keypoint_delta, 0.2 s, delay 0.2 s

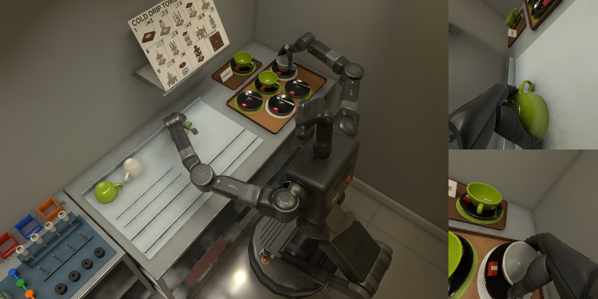R 353 1209 1484, -6 100 -4, -43 2 90, 95, tips 14 -7 124, 21 106 124, 4 100 127, -13 100 122, -28 99 105. L -229 1261 1021, -28 95 9, -29 0 -96, 96, tips 15 14 122, 21 -106 124, 4 -107 125, -12 -107 121, -28 -93 108. Base. Camera 1284, 0 81 58, 100 0 0

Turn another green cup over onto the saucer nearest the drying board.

R501504500502499496498500504t500499500i500502499m500501500r500503500l500501500 L500500500501500503498500495t500498501i501499499m500509500r500508500l500508502
